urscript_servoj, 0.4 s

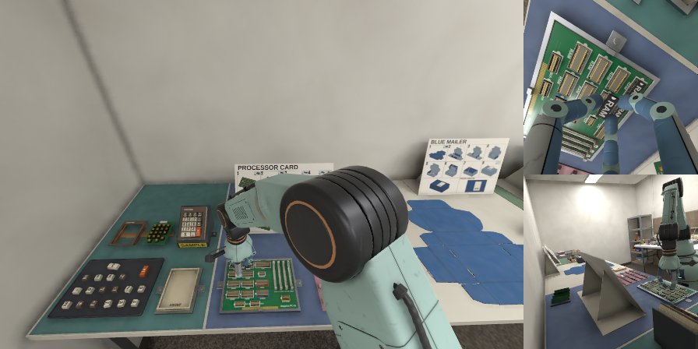R joints -30 32 95 -7 46 35, 436 267 62, -1 -1 -100, 100 0 -1, 22, tips 0 -20 146, 15 10 146, -16 10 146. Torso joints 246. Base. Camera 62 207 690, 83 -3 -56, -4 -100 0
servoj([-0.5306, 0.5565, 1.6569, -0.1156, 0.8023, 0.6067])
rq_move(216)
set_thumb([0.000, -0.020, 0.146])
set_index([0.015, 0.010, 0.146])
set_middle([-0.016, 0.010, 0.146])
set_torso([0.246])
set_base([0.000, 0.000, 0.0000])

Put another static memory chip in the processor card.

servoj([-0.5586, 0.6166, 1.6056, -0.1153, 0.7903, 0.6336])
rq_move(222)
set_thumb([0.000, -0.017, 0.146])
set_index([0.014, 0.008, 0.145])
set_middle([-0.016, 0.009, 0.146])
set_base([0.000, 0.000, -0.0001])
